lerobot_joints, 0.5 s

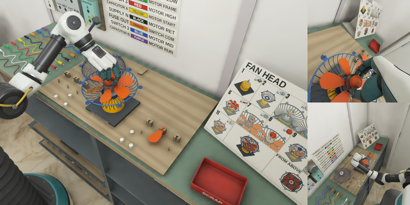R joints 32 7 85 -32 -107 69, 501 -385 165, 0 0 -100, 9 -100 0, 31, tips 14 23 124, 23 69 125, 7 68 125, -10 40 66, -22 39 60. Torso joints 450. Base. Camera 18 -861 731, 60 35 -72, 52 -85 1
{"j1.pos": 31.6, "j2.pos": 7.5, "j3.pos": 84.8, "j4.pos": -31.9, "j5.pos": -107.4, "j6.pos": 69.0, "grip.pos": 32, "thumb_x.pos": 14.5, "thumb_y.pos": 22.8, "thumb_z.pos": 124.4, "index_x.pos": 23.4, "index_y.pos": 69.2, "index_z.pos": 125.4, "middle_x.pos": 6.6, "middle_y.pos": 68.3, "middle_z.pos": 125.3, "ring_x.pos": -9.8, "ring_y.pos": 39.9, "ring_z.pos": 65.7, "little_x.pos": -21.7, "little_y.pos": 39.2, "little_z.pos": 59.5, "t1.pos": 449.7, "forward.pos": 0.0, "left.pos": 0.0, "turn_left.pos": 0.0}

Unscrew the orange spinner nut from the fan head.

{"j1.pos": 19.3, "j2.pos": 20.7, "j3.pos": 104.8, "j4.pos": 1.5, "j5.pos": -92.5, "j6.pos": 31.1, "grip.pos": 13, "thumb_x.pos": 15.4, "thumb_y.pos": 33.2, "thumb_z.pos": 122.5, "index_x.pos": 22.9, "index_y.pos": 61.8, "index_z.pos": 124.5, "middle_x.pos": 6.3, "middle_y.pos": 64.0, "middle_z.pos": 124.1, "ring_x.pos": -9.8, "ring_y.pos": 39.9, "ring_z.pos": 61.7, "little_x.pos": -20.7, "little_y.pos": 39.2, "little_z.pos": 56.5, "t1.pos": 449.7, "forward.pos": 0.0, "left.pos": 0.1, "turn_left.pos": 0.0}
